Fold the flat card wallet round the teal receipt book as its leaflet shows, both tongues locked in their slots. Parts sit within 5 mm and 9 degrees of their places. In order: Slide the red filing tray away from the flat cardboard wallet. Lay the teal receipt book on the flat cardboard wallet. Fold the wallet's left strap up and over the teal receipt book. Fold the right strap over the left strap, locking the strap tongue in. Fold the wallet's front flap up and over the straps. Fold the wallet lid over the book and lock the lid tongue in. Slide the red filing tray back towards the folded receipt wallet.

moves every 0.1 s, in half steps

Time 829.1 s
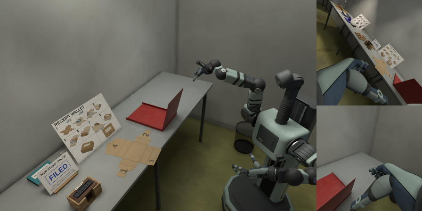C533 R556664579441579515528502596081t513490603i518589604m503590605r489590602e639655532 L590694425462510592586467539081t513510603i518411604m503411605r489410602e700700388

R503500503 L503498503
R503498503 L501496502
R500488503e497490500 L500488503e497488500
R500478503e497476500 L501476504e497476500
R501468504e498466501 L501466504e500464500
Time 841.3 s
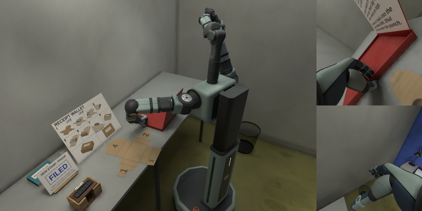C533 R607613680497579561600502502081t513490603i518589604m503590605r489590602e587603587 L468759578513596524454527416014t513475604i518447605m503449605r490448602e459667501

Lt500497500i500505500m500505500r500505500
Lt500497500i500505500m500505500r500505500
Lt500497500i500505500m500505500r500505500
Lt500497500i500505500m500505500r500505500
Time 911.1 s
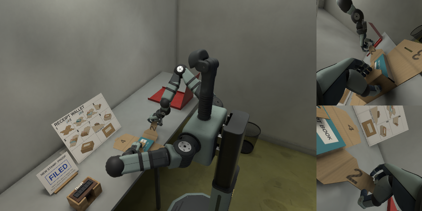C533 R486745560512596525410500544027t512513591i514569592m505538553r492537547e532646567 L461752503509588546482547414044t513489604i518433605m503432605r490432602e450677407

R487456466522500489500
R485460463522500489500
R485466463521500490500
R487472466518500490500e470480418
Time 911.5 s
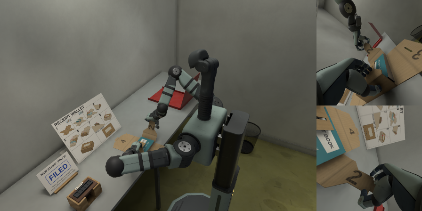C533 R483738553519590539410499544027t512513591i514569592m505538553r492537547e522640550 L461752503509588546483547414044t513488604i518433605m503432605r490432602e450677407

R492480478513498494500e483484439 Lm501501500
R497490490507498496500t500511496e490494469
R500496497 Lt500501500
hold
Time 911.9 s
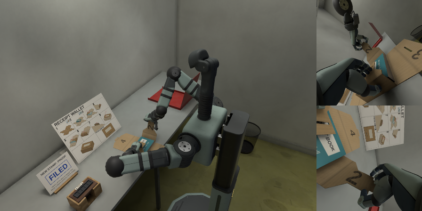C533 R482736551521587544410500544027t513513591i514569592m505538553r492537547e520638541 L461752503509588546483547414043t513489604i518433605m504432605r490432602e450677407

Lm500501500
hold
R503500500498500501500t500509498i501487497
R509506511493500504500t500503499i500496499
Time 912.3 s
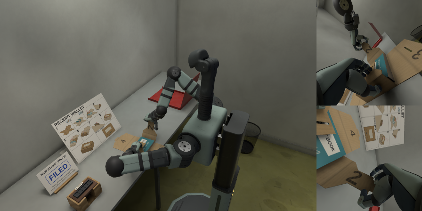C533 R482736551521588543410500544028t513513591i514568592m505538553r492537547e520638541 L461752503509588546483547414044t513489604i518433605m504433605r490432602e450677407

R514514523490500506500t500499500i500500501 Lm499500500
R515520527485500507500i500502501
R515522527484500508500t499499500i500502502
R515522524482500510500t500496502i500504504m500499503r500499503
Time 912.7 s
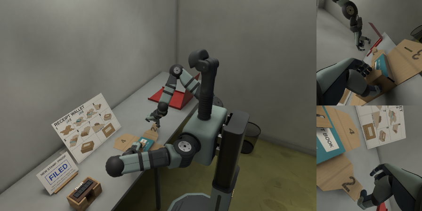C533 R484740556516593533410499544030t512512591i514570594m505538553r492537547e524639551 L461752503509588546483547414044t513489604i518433605m503433605r490432602e450677407

R515522524481500511500t500491507i500507507m500500505r500498505
R512522521481500508500t500489509i499508508m500500505r500498505
R511520519482500507500i499505504m500500505r500498505
R509514514490500506500i499501501m500499504r500499504
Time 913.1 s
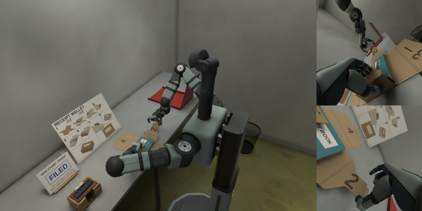C533 R486745560510597520410500544045t512501600i513579602m505537559r492534553e532642564 L461752503509588546483547414044t513489604i518433605m503433605r490432602e450677407

R506506508495500504500i500499499m500499504
R504502502 Lm501500500
R502500499498500501500 Lt500499500
hold
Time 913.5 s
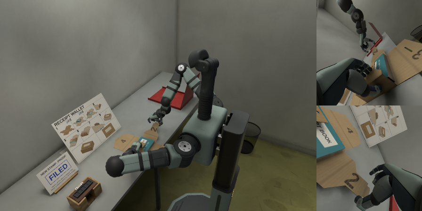C533 R486746560509598519410499544044t512500601i513578601m505536562r492534555e533643567 L461752503509588546483547414044t513489604i518433605m504432605r490432602e450677407

hold
R503498500
Rt500499500i500502501m500500503r500500501
Rt501496502i502503503m499501517r500498511
Rt502492503i504506504m498519535r499509533
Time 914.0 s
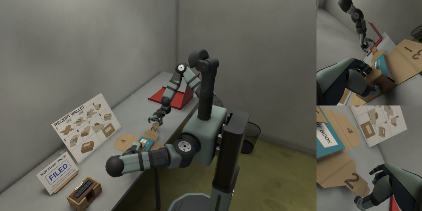C533 R486746560509598519410499544047t513499601i513580603m505536568r492533558e534643567 L461752503509588546483547414044t513489604i518433605m504432605r490432602e450677407

Rt502491502i504508502m498547537r497539545
Rt500494500m499545523r498554533 Lm499500500
Ri502503499m500533506r499545512
Rt499499500m500515500r500520500
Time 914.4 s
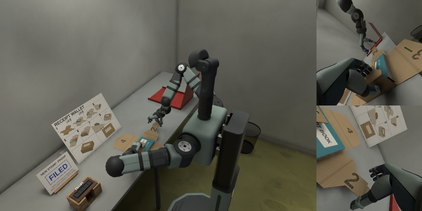C533 R486746560509598519410499544081t514490603i517588605m503583606r489581604e534643567 L461752503509588546483547414044t513489604i518433605m503432605r490432602e450677407

Rr500509498
R503498500500498500500t499506501i500499500m500499500r500502499
R505488506495486504500t500510501i500497500m500493500r500497499
R510474512489472509500t500512501i500495500m500490500r500492500
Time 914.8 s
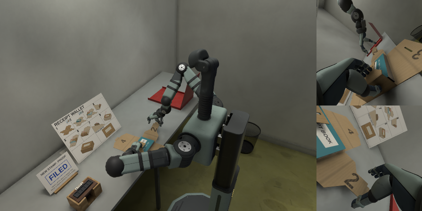C533 R486745560507598518408499540076t513495604i518582606m503586605r489587602e537643570 L461752503509588546483547414044t513489604i518433605m503432605r490432602e450677407

R514472517486462512500t500511500i500494499m500489500r500490500e630526587
R514480517489460512500t499511500i500496498m500489500r500489500e629548580 Lm501501500
R512488514491458511500t500511500m500489500r500489500e617556561
R509492511491458511500t500511500i500496499m500489500r500489500
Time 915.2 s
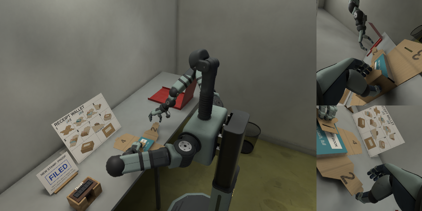C533 R488740563495599509401494513052t513509605i518575605m503572605r489573602e563651585 L461752504509588546482547414044t512489604i518433605m504432605r490432602e450677407

R506494510492458512500t500511500i500493500m500489500r500490500
R506496510493458514500t500510500i500490500m500489500r500489500
R508498509492458512500t500505500i500490500m500495500r500490500
R509498511493460511500t500503500i500489500m500495500r500495500
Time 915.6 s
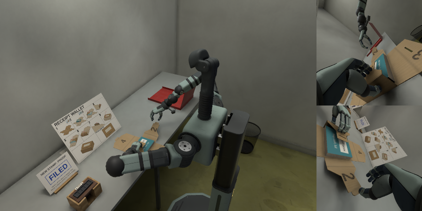C533 R489739565484599499403484483029t513520605i518565605m503559605r489560602e580661590 L461752503509588546482547414044t512489604i518433605m504432605r490432602e450677407

R506500510493460511500t500499500i500498500m500499500r500497500
R506500510493460511500t500505499i500499500m500497500r500498500 Lm499500500
R508502509493460511500t500501500i500498500
R506502508493460511500t500502500i500495500
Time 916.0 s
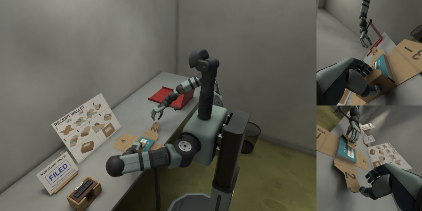C533 R490739567478597488413475457023t513523604i518560605m503556605r489556602e584666591 L461752503509588546482547414044t512489604i518433605m503432605r490432602e450677407

R506504508492462509500t500499500i500499500
R505504509494462508500t500506499i500498499m500498499
R505506506495462509500t500501500i500498500m500500499
R504510505495464509500t500499500m500501500
